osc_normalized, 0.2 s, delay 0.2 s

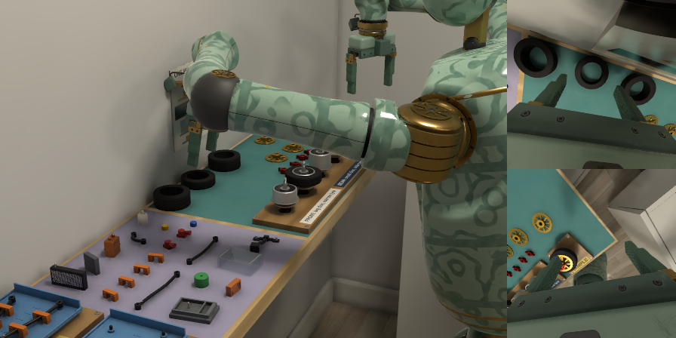R 483 -313 130, 0 0 -100, -32 -95 0, 110. L 617 158 72, 17 5 -98, 27 -96 0, 82. Camera -271 1196 558, 55 -75 -36, -81 -59 -1

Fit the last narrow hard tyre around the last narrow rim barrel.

[0.000, 0.000, 0.000, 0.000, 0.000, 0.000, -1.00, 0.003, 0.000, -0.004, 0.000, 0.000, 0.000, -0.49]
